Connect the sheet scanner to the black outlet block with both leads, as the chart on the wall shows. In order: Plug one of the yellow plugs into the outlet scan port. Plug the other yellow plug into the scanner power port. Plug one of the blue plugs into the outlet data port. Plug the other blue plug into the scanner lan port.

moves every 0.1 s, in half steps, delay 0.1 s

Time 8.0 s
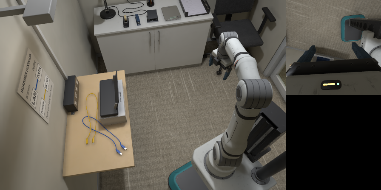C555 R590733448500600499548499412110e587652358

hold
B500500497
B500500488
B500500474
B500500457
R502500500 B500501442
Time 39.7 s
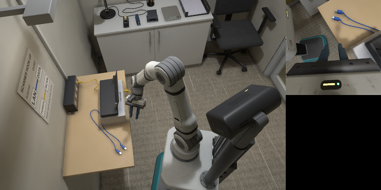C555 R469779402486584447404501527031e518658390

R475506420496450494500
R471506426496448494500
R469508430494448494504
R465512434490450494500
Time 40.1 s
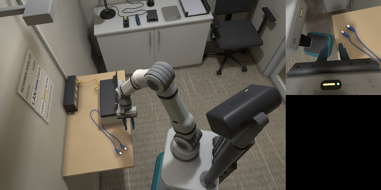C555 R464781384512583445401506488035e508659385

R461514437486452494500
R459516441484452492500
R457522445480454492500
R455530453476456492500
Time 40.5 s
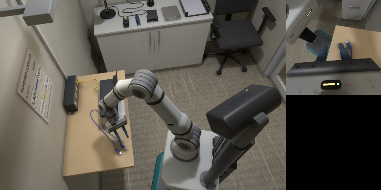C555 R454785369540574446415508448036e487669381

R457534459476458490500
R464536467478462490500
R474536476480466492500
R482532486484474494500
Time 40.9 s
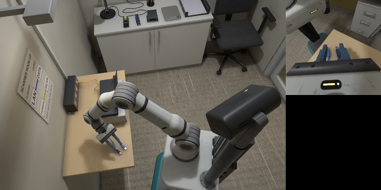C555 R447792363559563449433504426036e472681379

R488524490488482496500
R496512494494490498500
R500504498
hold
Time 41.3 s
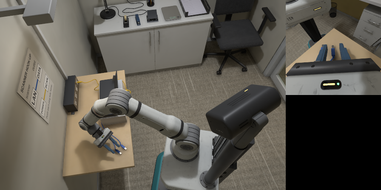C555 R445796361567557453442501418036e464690377

hold
R504522502500500500488
R506542504
R504546504498502500500
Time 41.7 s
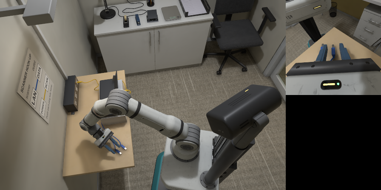C555 R446801361567557453442500418036e462693378

R502536500
R502524498500500502500
R502514498
R502506500
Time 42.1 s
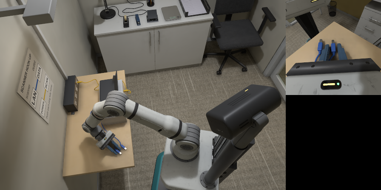C555 R446806361567557452442500419024e460696379

R502506500500500500477
hold
hold
hold
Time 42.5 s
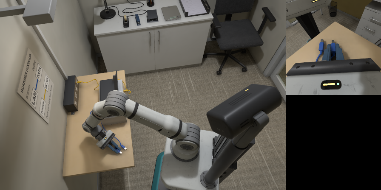C555 R446806362567557452442500419012e459697379

hold
R498502496
R498494496
R498480498
R498464500
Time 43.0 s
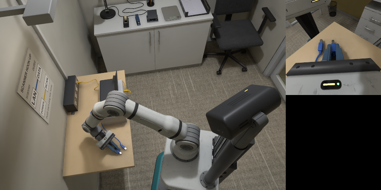C555 R446805361567557452442500419012e460696379

R498454502
R498454502
R500472502
hold
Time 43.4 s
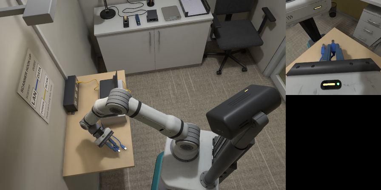C555 R445796362566557452442499419012e464690378

hold
R500500500
R500498500
R502492500502506500500
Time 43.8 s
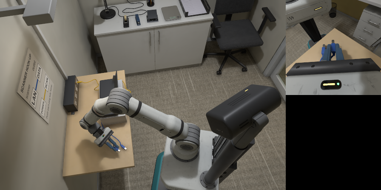C555 R445796362567557452442500419012e464690378

R504480502506516502500
R510466504510526502500
R514458508512534502500
R518452510514540500500
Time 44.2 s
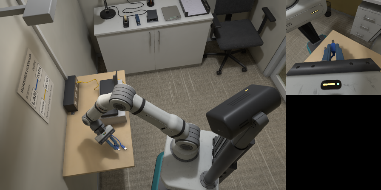C555 R447791362559561446431503428012e469685379

R524446514516546498500
R528448518514550496500
R530454520512550496500
R532460524510550492500
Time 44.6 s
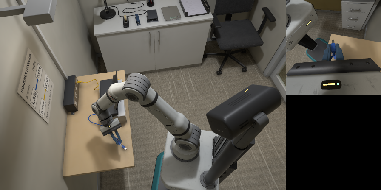C555 R452780366538566436410511458012e484671382

R534466528508550490500
R534472534504550488500
R531478538500548484500
R527484540496548482500
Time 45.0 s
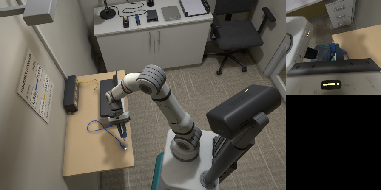C555 R459773373517568428402520495012e500663384

R527490542494548480500
R525494544490546480500
R523496546486546480500
R521500550484544480500
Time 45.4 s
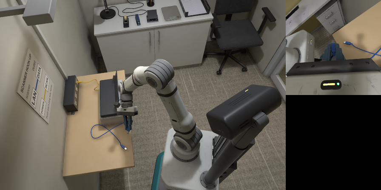C555 R464771382500562421410535527012e508661390

R519504552482542480500
R515508554478542480500
R513510558476542480500
R513514560474542480500
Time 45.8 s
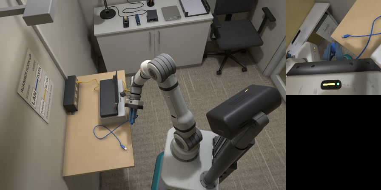C555 R468772394482551416430553548012e511664400

R513516560472540482500
R511518564470538484500
R509522566470538484500
R507526566468538484500
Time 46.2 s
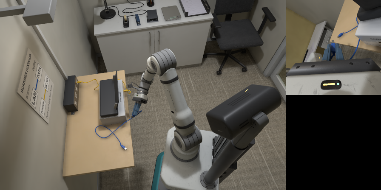C555 R471775408462536415454573551012e513671416

R505528568466538484500
R501530570466536484500
R499532572464534485500
R493536572462532485500
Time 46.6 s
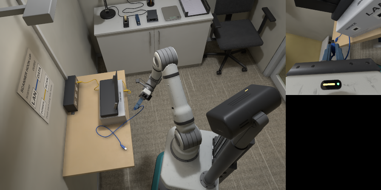C555 R471782423443521421478589540012e517683431

R485538574462532485500
R477540570462526485500
R473540562464520487500
R469536548470512490500
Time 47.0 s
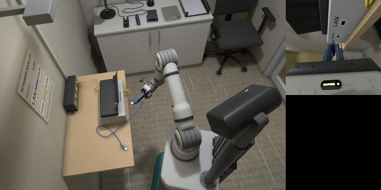C555 R468790438429507430494599515012e520698444

R470528534476506492500
R476518518484504494500
hold
hold
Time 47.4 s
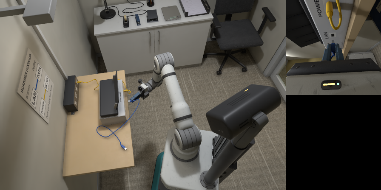C555 R462796445426500433500600500012e516710449

hold
hold
R490500500
R482498500
R480500500
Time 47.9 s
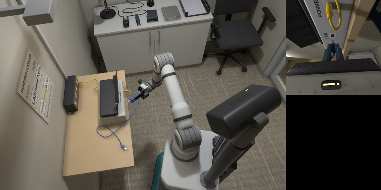C555 R461796445426500433500600500012e516710449

R484500500
R488500500
R490500498
R490500498
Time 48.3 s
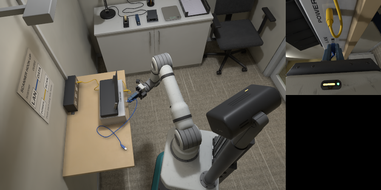C555 R458796445426500433500600500012e514710449

R490498498
R490498498
R488500500
R488500500
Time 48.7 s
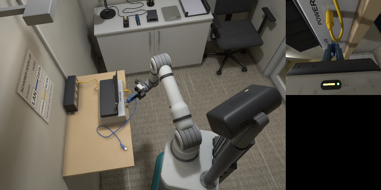C555 R456796444426500433500600500012e512710448

R488500500
hold
hold
R496500500
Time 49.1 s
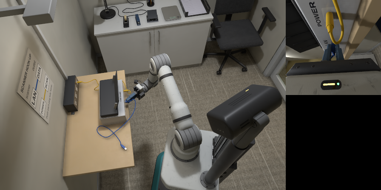C555 R455796444426500432500600500012e511710448

R496500500500500500520
hold
hold
R500500500
hold
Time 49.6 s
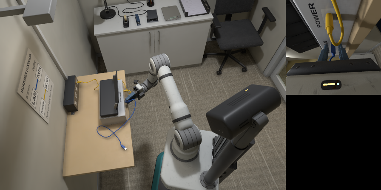C555 R454796444427500432500600500032e511710448

hold
R500500500502500500500
R500500500512500500500
R500498500522500502500
R502498500530500504500
